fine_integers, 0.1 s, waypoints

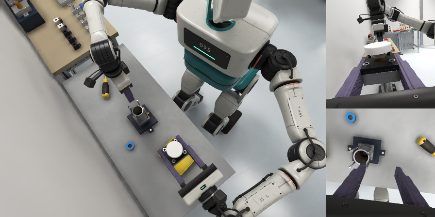R 447 -148 199, -1 -1 -100, -21 -98 1, 66. L 508 140 281, -20 -98 0, -98 20 1, 60. Base. Camera 592 265 961, -23 -31 -92, -66 75 -9
44719,-14766,19905,31168,-3279,-76,6560,50755,13999,28111,10631,-12985,10522,5997,0,0,0

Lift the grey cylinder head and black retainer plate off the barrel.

45902,-9181,19368,31176,-3374,16,6560,51894,19708,28218,10543,-13066,10417,4970,-2,-1,-3
